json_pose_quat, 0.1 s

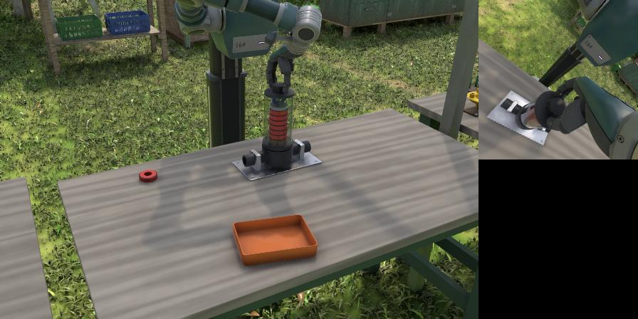R 388 -8 261, 1 0 -100, -99 -11 -1, 48, tips 15 15 124, 24 78 125, 7 79 125, -10 40 66, -21 39 59. Base. Camera 1605 -613 738, -82 32 -47, 37 93 -1
{"arm": {"position": [0.388, -0.008, 0.261], "rotation": [0.005, -0.745, 0.668, -0.002], "gripper": 0.048, "thumb": [0.015, 0.015, 0.124], "index": [0.024, 0.078, 0.125], "middle": [0.007, 0.079, 0.125], "ring": [-0.010, 0.040, 0.066], "little": [-0.021, 0.039, 0.059]}, "base": [0.000, 0.000, 0.000]}

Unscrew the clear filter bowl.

{"arm": {"position": [0.387, -0.009, 0.262], "rotation": [0.005, -0.548, 0.836, 0.000], "gripper": 0.049, "thumb": [0.016, 0.015, 0.124]}}
